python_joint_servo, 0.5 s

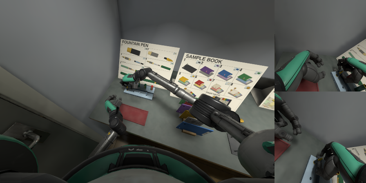R joints 51 12 -62 66 69 -46 -33, 533 86 44, 6 12 -99, 37 92 14, 8, tips 17 30 107, 18 64 108, 7 43 72, -10 40 61, -21 40 55. L joints -18 14 -32 118 -62 -63 145, 416 136 74, 83 -26 -49, -29 -96 0, 20, tips 15 -30 124, 24 -64 126, 6 -65 125, -10 -40 66, -21 -39 60. Torso joints 324. Base. Head 1 50. Camera 99 1 572, 60 1 -80, 2 -100 0
right.servo_j([0.894, 0.204, -1.085, 1.146, 1.196, -0.807, -0.569])
right.gripper.move(0.008)
right.move_thumb(0.017, 0.030, 0.107)
right.move_index(0.018, 0.064, 0.108)
right.move_middle(0.007, 0.043, 0.072)
right.move_ring(-0.010, 0.040, 0.061)
right.move_little(-0.021, 0.040, 0.055)
left.servo_j([-0.312, 0.243, -0.564, 2.060, -1.083, -1.097, 2.528])
left.gripper.move(0.020)
left.move_thumb(0.015, -0.030, 0.124)
left.move_index(0.024, -0.064, 0.126)
left.move_middle(0.006, -0.065, 0.125)
left.move_ring(-0.010, -0.040, 0.066)
left.move_little(-0.021, -0.039, 0.060)
torso.move(0.324)
base.move(0.000, 0.000, 0.000)
head.move(0.018, 0.874)

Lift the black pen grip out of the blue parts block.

right.servo_j([0.982, 0.183, -1.124, 1.165, 1.133, -0.970, -0.425])
right.gripper.move(0.009)
right.move_middle(0.006, 0.044, 0.074)
right.move_ring(-0.010, 0.040, 0.065)
right.move_little(-0.021, 0.038, 0.059)
left.move_thumb(0.015, -0.029, 0.124)
left.move_index(0.024, -0.064, 0.125)
left.move_middle(0.007, -0.065, 0.125)
head.move(0.017, 0.874)
